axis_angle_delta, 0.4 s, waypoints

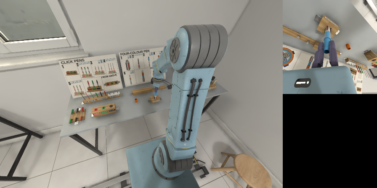R 456 -80 124, -1 0 -100, -73 68 1, 15. Camera 16 162 610, 65 -19 -73, -28 -96 0

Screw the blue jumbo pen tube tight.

position: 0.6 0.3 -0.1; rotation: -0.01 -0.01 -1.00 48.8; gripper: 0.1
